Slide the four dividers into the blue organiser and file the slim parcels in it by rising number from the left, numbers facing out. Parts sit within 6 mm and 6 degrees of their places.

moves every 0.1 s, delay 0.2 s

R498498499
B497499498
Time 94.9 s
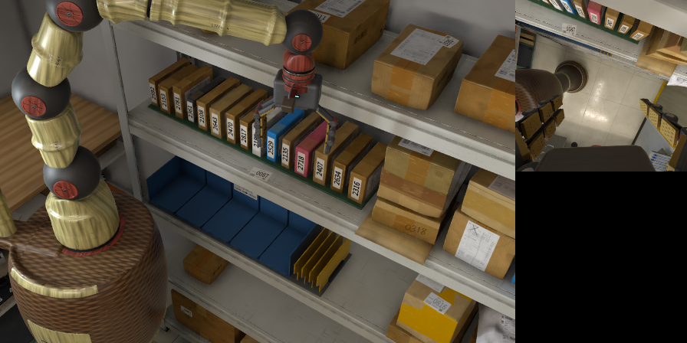C542 R522700494499600500597501475132e418616496

B489498492
B477496484
B466495477
B456493470
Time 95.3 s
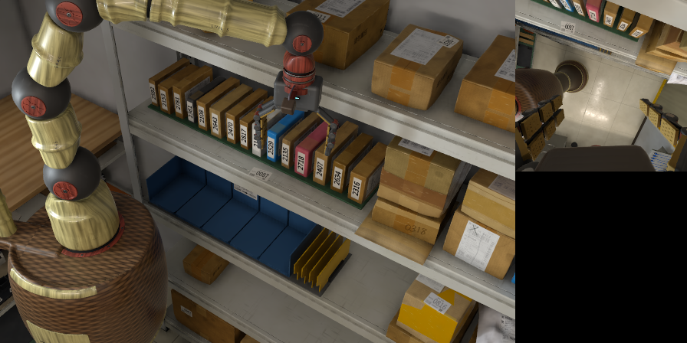C542 R522700488499600499596501473132e418616490

B447492464
B440491459
B436491456
B433491454
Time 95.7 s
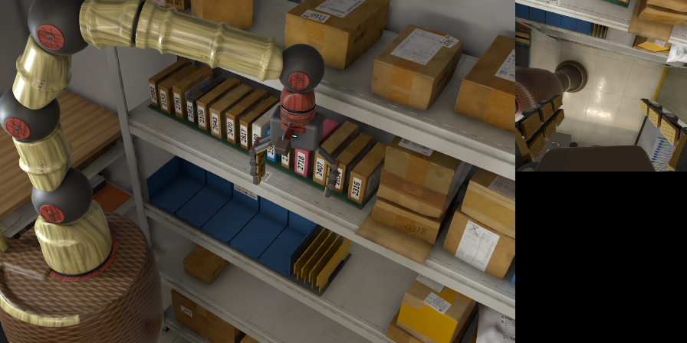C542 R518700451499600500593501464132e416616466

B432491453
B434490454
B438491457
B444492462
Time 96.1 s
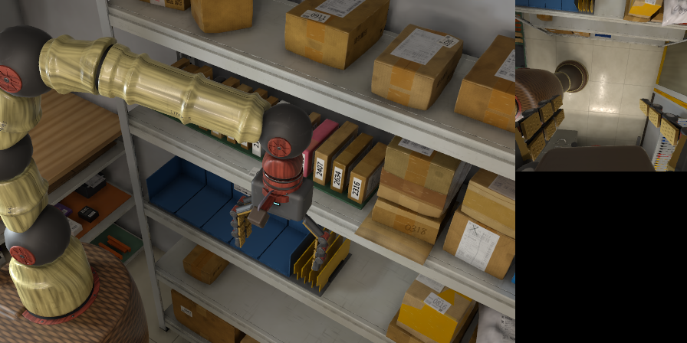C542 R508700407499600500587501451132e408616436

B452493467
B461493473
B472495481
B484497489
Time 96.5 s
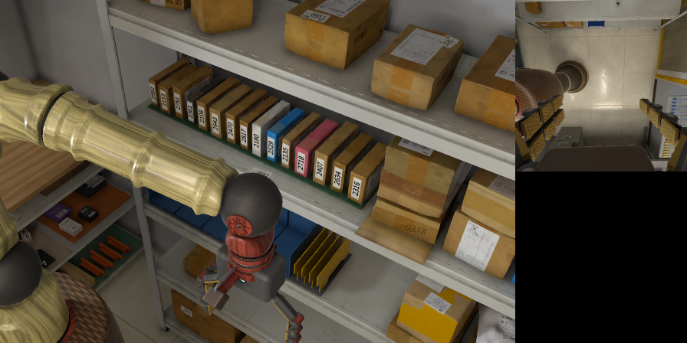C542 R496700374499600500582501443132e401616413

hold
R501499504
hold
hold
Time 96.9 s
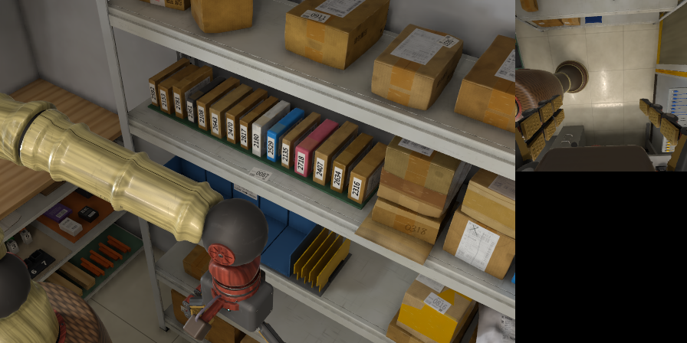C542 R495700369499600500581501441132e399616409

hold
hold
R497500498
R498505501e502507500
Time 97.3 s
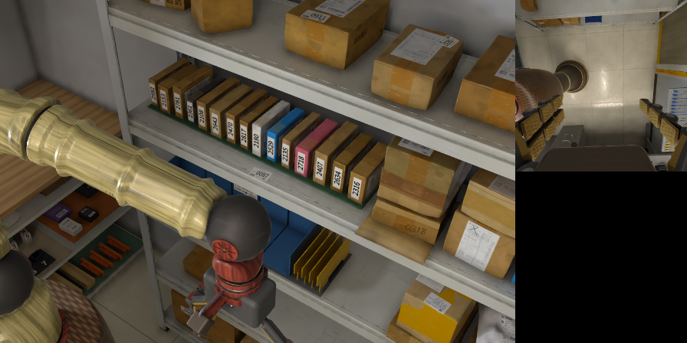C542 R494700369499600500581501441132e399616409

R499513502e502515500
R498521501e502521499
R498525500e502522499
R498524499e502522499
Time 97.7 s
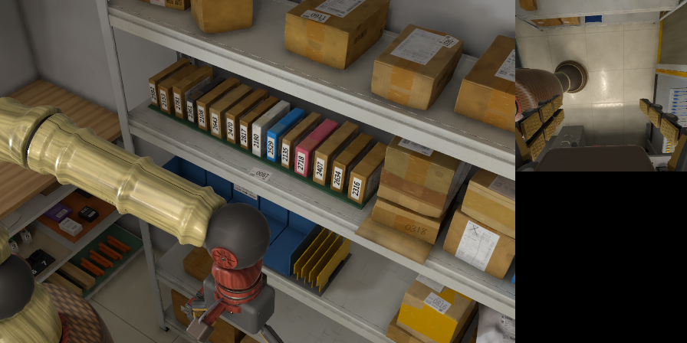C542 R495706369499600500581501441132e400621409

R498519499e502522499
R498518499e501522499
R497519500e501522499
R497519500e501522499
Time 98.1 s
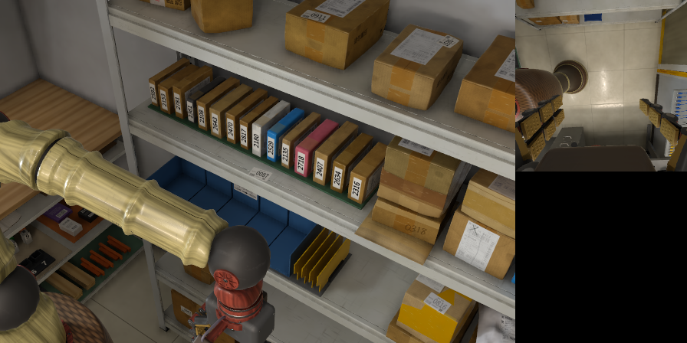C542 R495716369499600500581501441132e400630409

R498513500e501521500
hold
hold
hold
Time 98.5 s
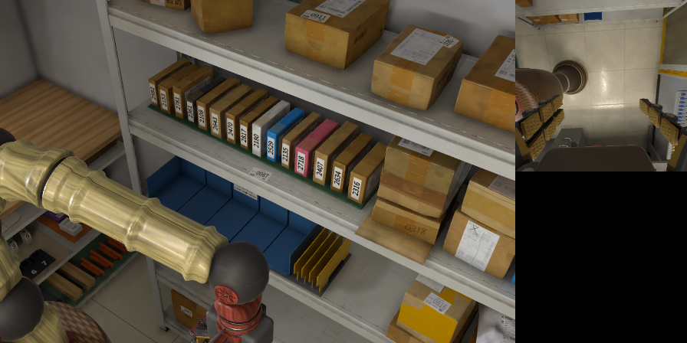C542 R494722369499600500581501441132e399638409

R498500500
hold
R499499502500500500460
R500498511500500498460
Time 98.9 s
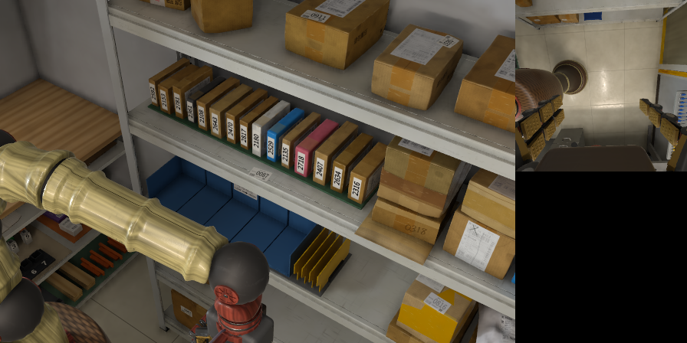C542 R495722369499600500581501441132e399638409

R502497523500500497460
R504496538500500495500
R507495549501500494500
R508494554501500493460
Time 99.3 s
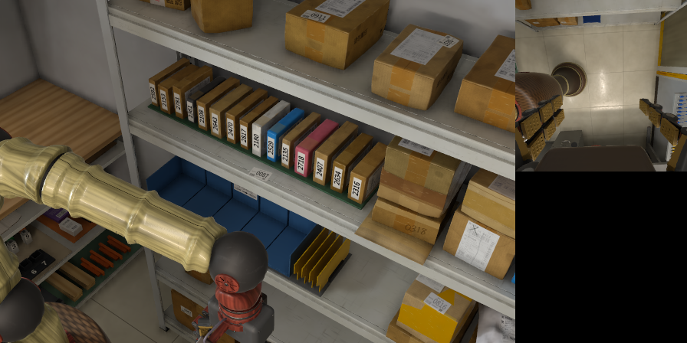C542 R496722378503600499581497441128e396637412

R509494554501500493460
R509495554501499493460
R509495554501499493460
R506494554502500492460
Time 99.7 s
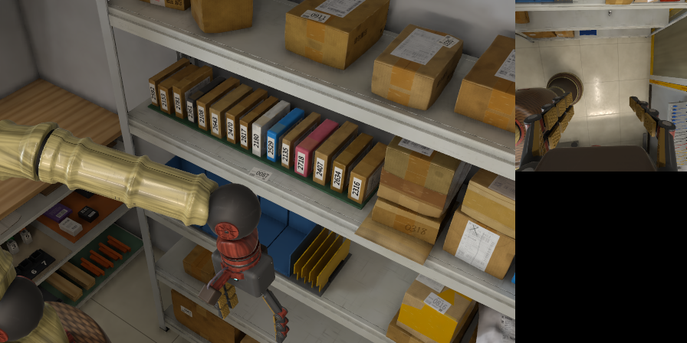C542 R502720404514599499580488442090e390636417

R503494555503500493460
R498494556504499493460
R493495556505499494460
R489494555507499494460
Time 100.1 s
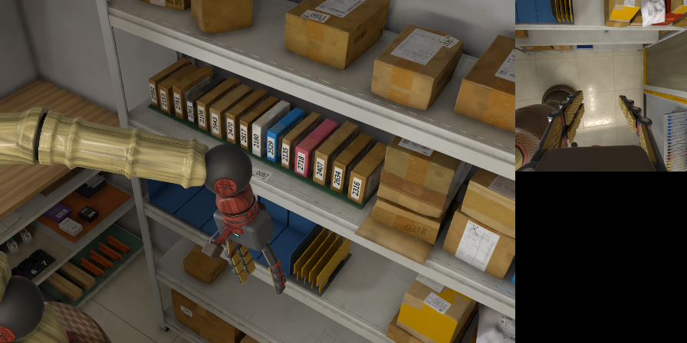C542 R503718428524597501579482441053e384636419

R487494554507499494466
R486494554507499494500
R485494554507499494500
R485494554507499495500
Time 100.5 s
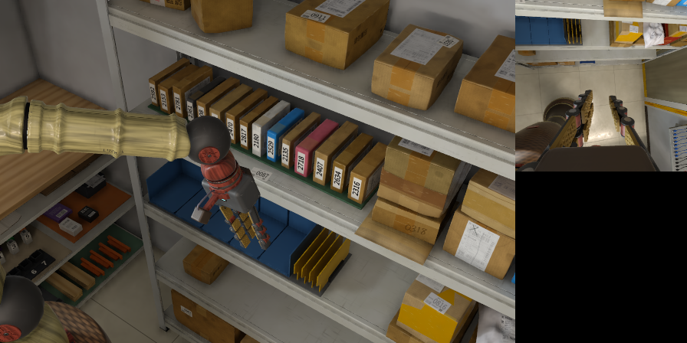C542 R498716451532594509578480440017e377636418

R484494554507499495500
R481495553508498496500
R477495551509498496500
R472494548510498497500
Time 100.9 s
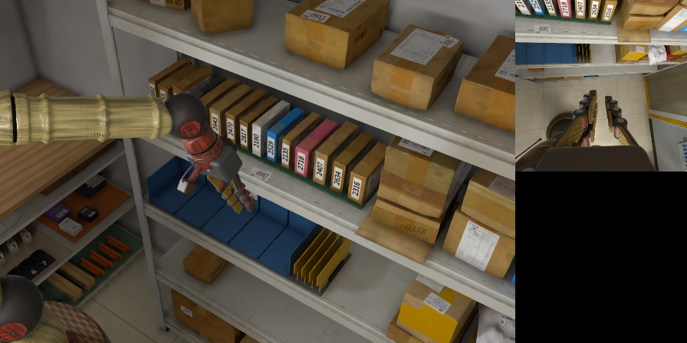C542 R492715474539590518577479440015e372636416

R468494546511498499500
R467494545511497499500
R467495544511497499500
R467494545511497499500
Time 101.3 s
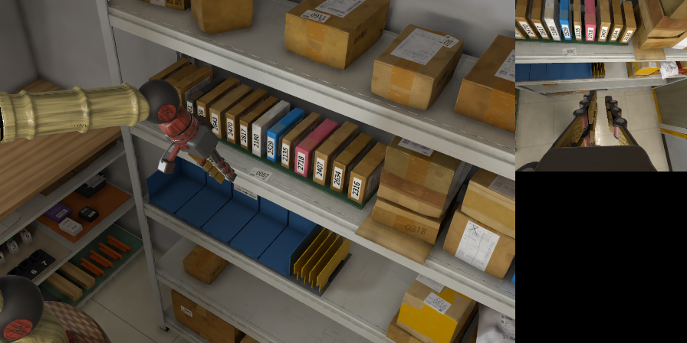C542 R480713491541586530578484439015e368637412

R466494544511497500500
R466493544512497499500
R467492543514497497500
R469491538516497496500
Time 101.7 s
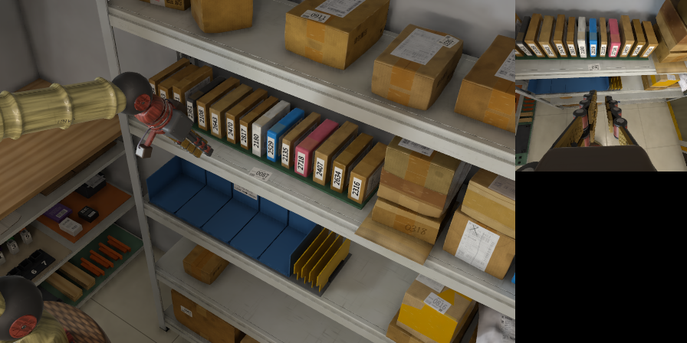C542 R467711511542580543579491440015e366638407

R473489532517497495500
R481490523515497495500
R488492514511498497500
R494495507506499499500
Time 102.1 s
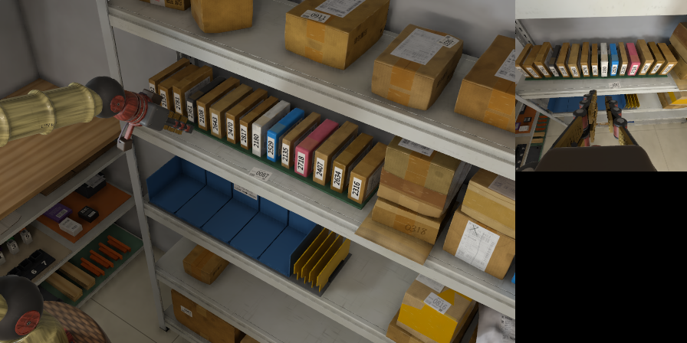C542 R456708525546566560581498441015e365640401

hold
R500499499501499500500
hold
hold
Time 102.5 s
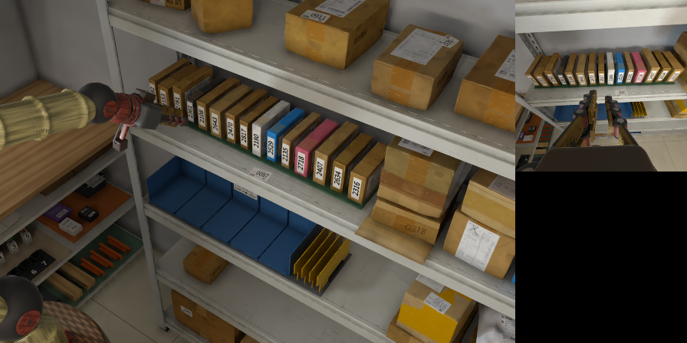C542 R454707528545562564582500442015e364640400

R502510500502500499500
R504524503503500498500
R505540506504500497500
R506545507505500496500
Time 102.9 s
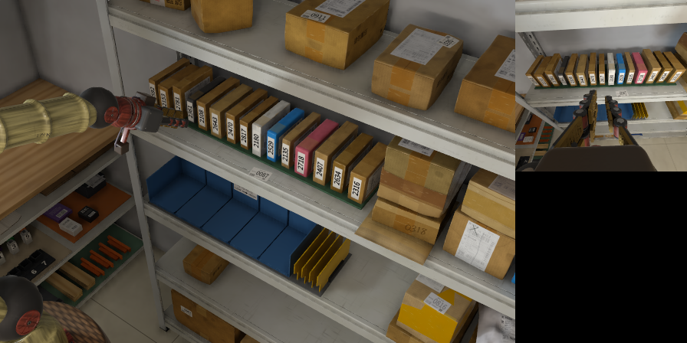C542 R455714529547559566582500442015e365641401

R505541505505500496500
R503532503504500497500
R502526502504500498500
R502525502503500498500
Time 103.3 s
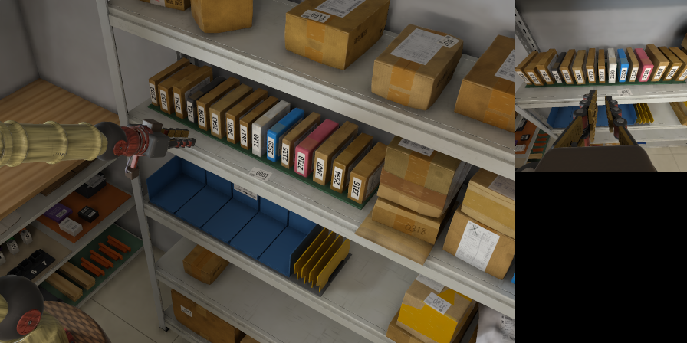C542 R457729532549553569582500442015e370642408

R502520502503500498500
R502514501
R502510500501500499500
R502509500501500499500
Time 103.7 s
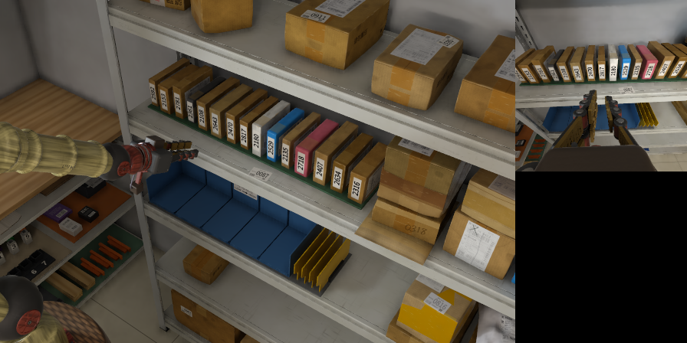C542 R458739533550549571582500442015e374644414

R501510500502500499500
R501509500
R501510500501500499500
R500509502502499499500
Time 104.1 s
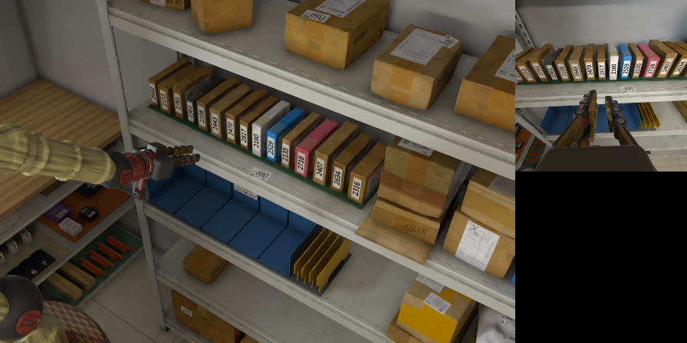C542 R458743534551547572582500442015e377645417

R500510502
R503514501502501499500
R506529502503501497500
R509546504505500496500
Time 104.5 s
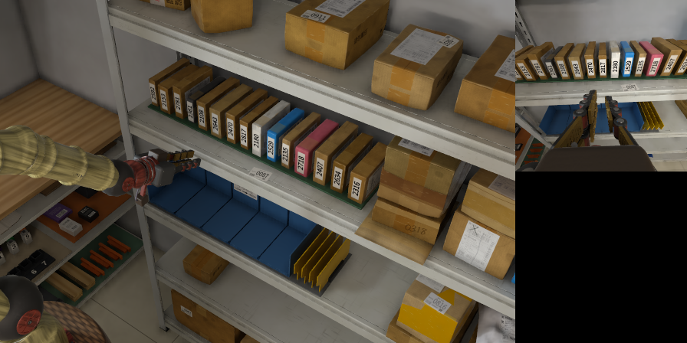C542 R459750536552544573582500442015e380646422

R512553504505500496500
R515552501505500497500
R518547496504500498500
R520544492503500498500
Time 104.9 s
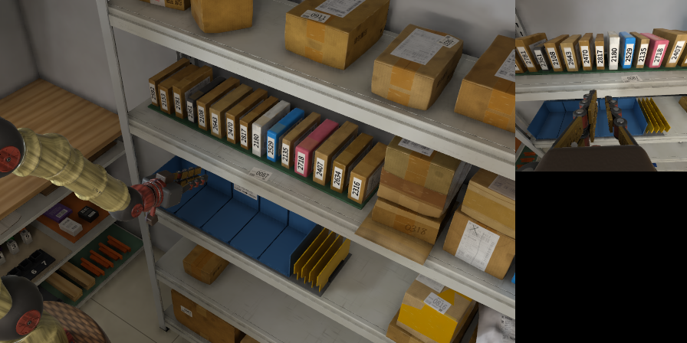C542 R464769538554537576582500442015e393656439

R525542488
R530543485501500499500
R532540485
R530538485
